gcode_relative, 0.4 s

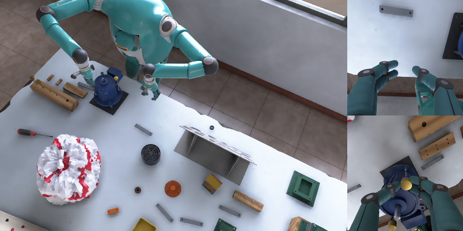R 444 -49 204, -1 1 -100, -43 -90 0, 16, tips 0 -17 146, 12 17 147, -12 16 147. L 319 264 152, 1 -1 -100, 0 -100 1, 29, tips 0 24 145, 12 -23 146, -12 -23 146. Base. Camera 1022 740 1529, -42 -19 -89, -48 88 4

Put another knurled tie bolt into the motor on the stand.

T1 G91 G1 X0.2 Y0.0 Z1.2 A0.0 B0.0 C0.0 S29.3
T1 M100 (thumb) 0.0 -7.9 0.4
T1 M100 (index) 0.0 6.1 0.5
T1 M100 (middle) 0.0 7.9 0.5
T2 G91 G1 X0.0 Y0.0 Z0.0 A0.0 B0.0 C0.0 S29.6
